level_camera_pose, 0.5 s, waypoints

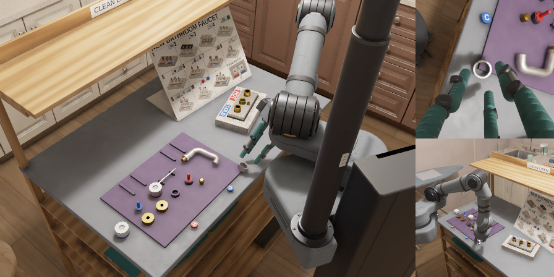R 144 1015 971, -49 85 -22, -76 -53 -38, 46. Base. Camera 1072, 0 70 72, 100 0 0
R536754493451585478424447462046 B500500500

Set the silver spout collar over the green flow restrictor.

R532761490463592488413461469046
